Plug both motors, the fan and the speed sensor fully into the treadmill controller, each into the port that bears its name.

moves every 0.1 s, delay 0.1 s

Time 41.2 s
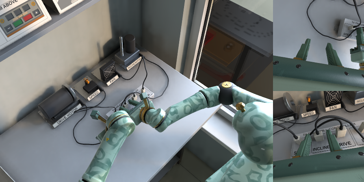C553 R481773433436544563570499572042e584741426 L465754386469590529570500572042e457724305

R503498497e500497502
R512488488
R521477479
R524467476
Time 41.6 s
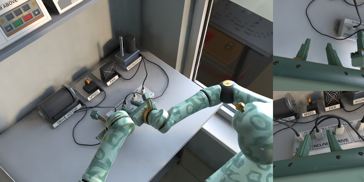C553 R486768429435544562569500572042e586741428 L465755386469591529570500572042e457724305

R522462478501500500518
R518465482
R515471486
R509483492
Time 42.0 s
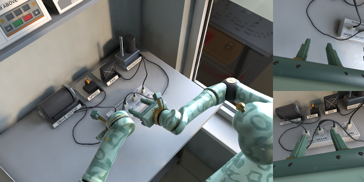C553 R494754421435544562569499572060e587740430 L465754386469591529570500572042e457724305

hold
hold
R500499500
hold
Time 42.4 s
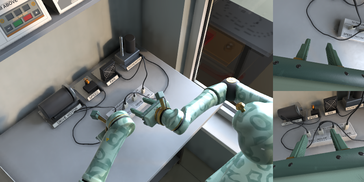C553 R495752420435544563569499572060e587740430 L465755386469591529570500572042e457724305

hold
hold
hold
hold
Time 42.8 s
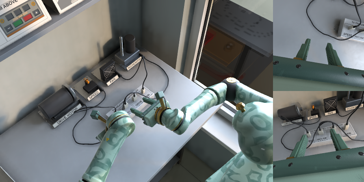C553 R495752420435543563569499572060e587740430 L465754386469591529570500572042e457724305

hold
hold
